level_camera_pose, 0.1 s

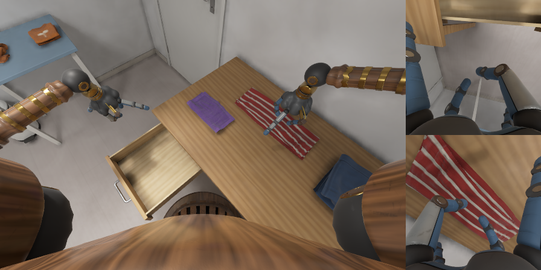R 407 733 466, 0 100 0, -64 0 77, 46, tips 0 -33 179, 146 0 157, 0 33 179, -146 0 158. L -420 721 504, 7 97 24, 1 24 -97, 24, tips 0 22 179, 146 0 158, 0 -22 179, -146 0 157. Base. Head 0 63. Camera 1591, 0 89 45, 100 0 0
R602683366500600500436500577046t500500500i500500500m500500500r500500500 L395680376507597524501524403024t500500500i500500500m500500500r500500500 B500500500 E500500

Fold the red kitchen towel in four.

R601687372500600500436500576046m500499500 Lm500499500 E501500
